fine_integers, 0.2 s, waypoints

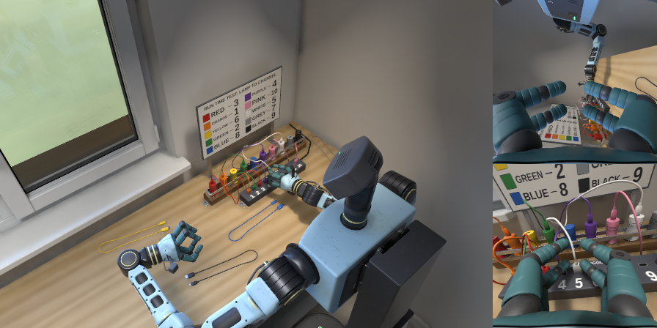R 564 -193 90, 98 2 -17, -1 -99 -15, 14, tips 19 -15 131, 19 15 131, -19 15 131, -19 -15 131. L 379 273 256, -27 -96 1, -17 4 -98, 20, tips 19 18 109, 19 -18 109, -19 -18 109, -19 18 109. Base. Camera -286 624 1294, 56 -44 -70, -64 -77 -2
56366,-19316,8956,-23185,1517,-19455,1384,1854,-1524,13132,1857,1480,13106,-1857,1493,13060,-1857,-1549,13078,37873,27336,25636,-918,-20138,19785,1985,1857,1792,10933,1857,-1813,10922,-1857,-1831,10915,-1857,1813,10909,0,0,0

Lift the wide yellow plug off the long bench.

52925,-19357,10311,-23275,1430,-19366,1494,1854,-1678,13130,1857,1686,13104,-1857,1687,13062,-1857,-1702,13077,37872,27334,25624,-933,-20159,19785,1948,1857,1729,10918,1857,-1818,10915,-1857,-1833,10906,-1857,1744,10909,6,14,2
